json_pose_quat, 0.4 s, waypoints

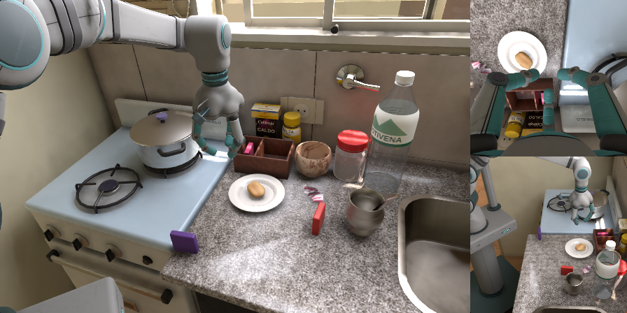R 476 415 148, 0 0 -100, -27 96 0, 40, tips 0 -30 178, 26 14 179, -25 15 179. Camera 267 -251 608, 27 77 -58, 92 -39 -9
{"arm": {"position": [0.476, 0.415, 0.148], "rotation": [0.001, -0.138, 0.990, 0.002], "gripper": 0.040, "thumb": [0.000, -0.030, 0.178], "index": [0.026, 0.014, 0.179], "middle": [-0.025, 0.015, 0.179]}}

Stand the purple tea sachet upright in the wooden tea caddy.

{"arm": {"position": [0.393, 0.344, 0.148], "rotation": [0.001, 0.106, 0.994, 0.000], "index": [0.026, 0.015, 0.179]}}
